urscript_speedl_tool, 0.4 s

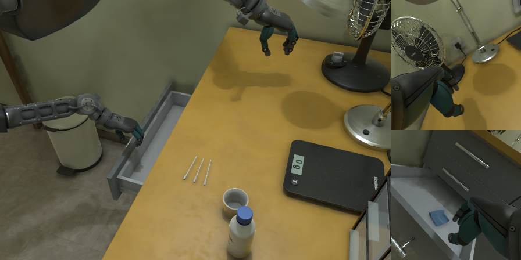R -236 929 871, 14 99 -1, 99 -14 -7, 30, tips 15 24 124, 21 70 126, 4 69 125, -12 70 121. L 234 538 853, 14 99 7, -99 14 -2, 37, tips 15 -20 124, 21 -73 126, 4 -73 126, -12 -73 122. Base. Camera 1561, 0 71 70, 100 0 0

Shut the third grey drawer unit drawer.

speedl(in_tool([-0.013, -0.214, -0.002, -0.27, -0.06, 0.33]), a=5) # right
rq_move(174) # right
set_thumb([0.000, 0.000, 0.000]) # right
set_index([0.000, 0.000, 0.000]) # right
set_middle([0.000, 0.000, 0.000]) # right
set_ring([0.000, 0.000, 0.000]) # right
speedl(in_tool([0.000, 0.000, 0.000, 0.00, 0.00, 0.00]), a=5) # left
rq_move(155) # left
set_thumb([0.000, 0.000, 0.000]) # left
set_index([0.000, 0.000, 0.000]) # left
set_middle([0.000, 0.000, 0.000]) # left
set_ring([0.000, 0.000, 0.000]) # left
set_base([0.000, 0.000, 0.000])
